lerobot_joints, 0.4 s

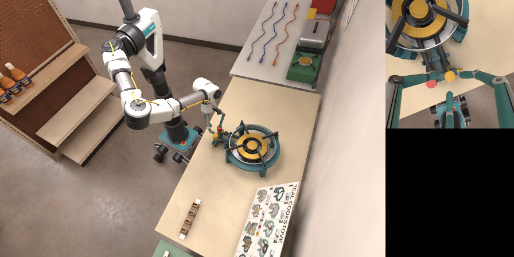R joints 87 38 -108 107 -110 72 29, 475 -110 174, 18 -6 -98, -70 -71 -9, 46, tips 0 -29 199, 25 15 199, -25 15 199. Torso joints 524. Base. Camera 887 -695 1222, -41 41 -82, 83 54 -14
{"j1.pos": 87.1, "j2.pos": 38.0, "j3.pos": -107.8, "j4.pos": 107.4, "j5.pos": -110.3, "j6.pos": 72.3, "j7.pos": 29.5, "grip.pos": 26, "thumb_x.pos": 0.0, "thumb_y.pos": -29.4, "thumb_z.pos": 199.1, "index_x.pos": 25.5, "index_y.pos": 14.8, "index_z.pos": 199.4, "middle_x.pos": -25.2, "middle_y.pos": 14.6, "middle_z.pos": 199.1, "t1.pos": 524.3, "forward.pos": 0.0, "left.pos": 0.0, "turn_left.pos": 0.0}

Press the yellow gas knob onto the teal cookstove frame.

{"j1.pos": 92.1, "j2.pos": 39.6, "j3.pos": -104.5, "j4.pos": 110.1, "j5.pos": -104.5, "j6.pos": 77.4, "j7.pos": 27.9, "grip.pos": 26, "thumb_x.pos": 0.0, "thumb_y.pos": -30.0, "thumb_z.pos": 198.9, "index_x.pos": 25.5, "index_y.pos": 14.9, "index_z.pos": 199.3, "middle_x.pos": -25.1, "middle_y.pos": 15.1, "middle_z.pos": 199.0, "t1.pos": 524.3, "forward.pos": 0.0, "left.pos": 0.0, "turn_left.pos": 0.0}
